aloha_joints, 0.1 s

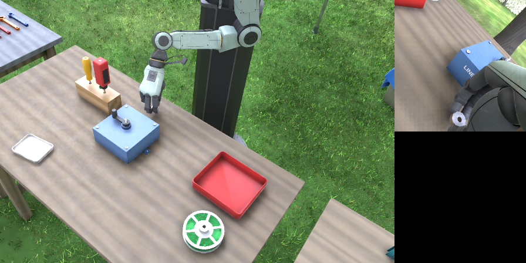R joints 63 -19 113 32 -75 -62, 314 -209 37, 0 0 -100, 100 -7 0, 19, tips 18 35 148, 31 72 149, 7 74 150, -14 52 67. Torso joints 783. Camera 1288 113 1021, -67 -10 -74, -22 97 7
[1.101, -0.333, 1.974, 0.558, -1.316, -1.081, 0.17, 0.018, 0.035, 0.148, 0.031, 0.072, 0.149, 0.007, 0.074, 0.150, -0.014, 0.052, 0.067, 0.783]

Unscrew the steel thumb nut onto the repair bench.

[1.099, -0.332, 1.949, 0.560, -1.294, -1.091, 0.03, 0.019, 0.046, 0.145, 0.030, 0.066, 0.147, 0.007, 0.069, 0.147, -0.014, 0.052, 0.067, 0.783]
